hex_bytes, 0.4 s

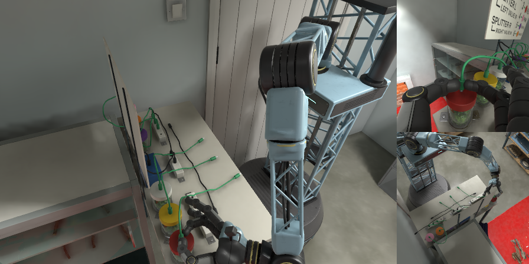R -35 711 365, -95 10 28, 28 0 96, 5, tips 0 -17 159, 30 94 176, 0 11 161, -30 95 176. Camera 1678, 1 67 74, 100 -1 0

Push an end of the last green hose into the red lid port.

8008007FF800800800FFF800800800800800800800800800800800800
